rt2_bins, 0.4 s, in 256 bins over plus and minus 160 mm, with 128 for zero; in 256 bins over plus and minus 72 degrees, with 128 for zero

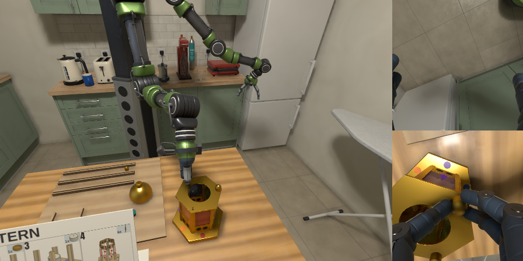R 441 -565 1021, 0 0 -100, -41 91 1, 9, tips 0 -14 145, 12 12 146, -12 12 146. L 568 399 953, 0 0 -100, -100 0 0, 126, tips 0 75 145, 12 -74 147, -12 -74 147. Base. Camera 601 -965 1484, -26 80 -54, 95 31 1

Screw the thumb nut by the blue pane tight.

0 127 128 129 128 128 44 255 128 131 126 128 126 128 128 126 127 128 128 128 128 128 128 0 128 128 128 128 128 128 128 128 128 128 128 128
